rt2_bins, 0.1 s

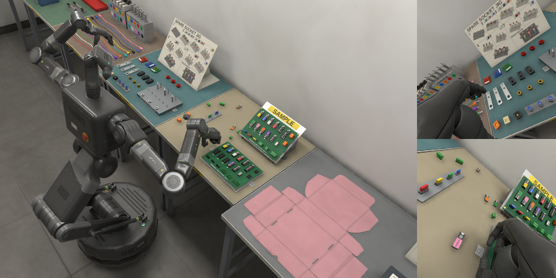R 398 -405 43, 0 -1 -100, 99 -11 0, 11, tips 18 29 107, 18 66 108, 6 44 74, -10 41 66, -21 39 60. L 359 431 238, 0 0 -100, -100 0 0, 96, tips 15 12 123, 21 -106 124, 4 -106 125, -13 -107 122, -28 -104 102. Base. Camera -560 -1250 1346, 53 47 -70, 70 -71 5

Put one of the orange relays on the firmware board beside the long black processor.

0 130 144 128 127 126 128 225 128 128 128 128 128 128 128 128 128 128 128 128 128 128 128 128 128 128 128 128 128 0 128 128 128 128 128 128 128 128 128 128 128 128 128 128 128 128 128 128
